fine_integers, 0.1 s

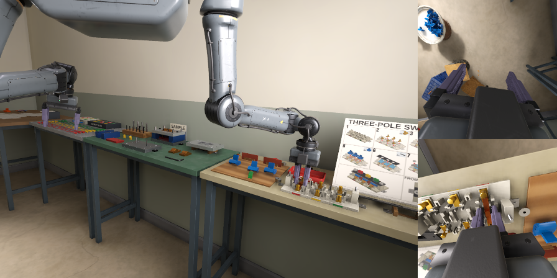R 176 -589 30, 0 0 -100, 58 82 0, 21. L 314 358 177, 10 20 -97, 38 -91 -15, 94. Base. Camera -573 -210 334, 98 -4 -21, -3 -100 5
17559,-58908,2973,-9482,-29893,-34,2063,31396,35789,17721,-28976,-5618,-2089,9400,0,0,0

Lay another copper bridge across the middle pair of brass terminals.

17559,-58907,3273,-9485,-29893,-26,2609,31395,35790,17723,-28976,-5618,-2090,9400,-3,3,-1
